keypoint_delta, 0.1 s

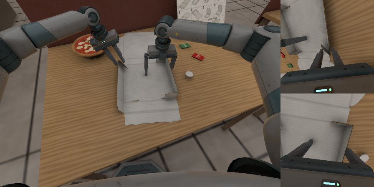R 103 531 527, 0 100 0, 100 0 9, 127. L -120 488 569, 35 94 3, -93 35 -8, 36. Base. Head -6 54. Camera 546, 0 82 58, 100 0 0

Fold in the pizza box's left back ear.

R495512499507507501516493501 L489475460495502499504499500 B500500500
